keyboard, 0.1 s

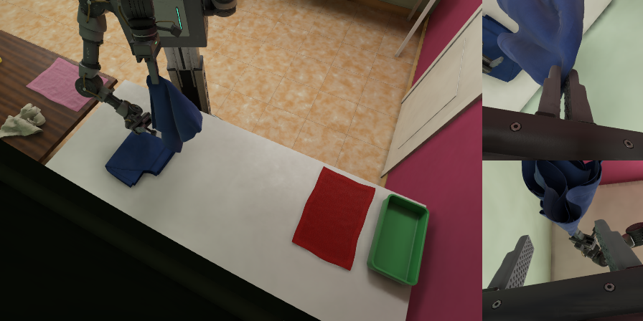R -399 981 686, 63 -64 -44, 57 0 82, 70. L -257 613 595, 1 94 -34, 3 -34 -94, 6. Base. Camera 1272, 1 89 45, 100 -1 0

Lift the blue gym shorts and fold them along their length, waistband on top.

R> d2 r4 e2 L> a1 w1 q1 x1
